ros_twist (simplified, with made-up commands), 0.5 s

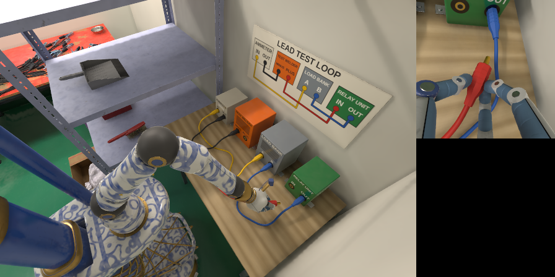R 568 -267 883, 52 -35 -78, -54 -84 2, 10, tips 0 -30 145, 5 2 147, -5 2 147. Base. Camera 246 -379 1708, 29 54 -79, 85 -52 -5

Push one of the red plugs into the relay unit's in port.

twist: {linear: {x: 0.109, y: 0.008, z: -0.014}, angular: {x: 0.02, y: -0.01, z: 0.71}}
gripper: {position: 0.042}
thumb: {thumb_x: 0.000, thumb_y: 0.000, thumb_z: 0.000}
index: {index_x: 0.000, index_y: 0.000, index_z: 0.000}
middle: {middle_x: 0.000, middle_y: 0.000, middle_z: 0.000}
cmd_vel: {linear: {x: 0.000, y: 0.000}, angular: {z: 0.000}}
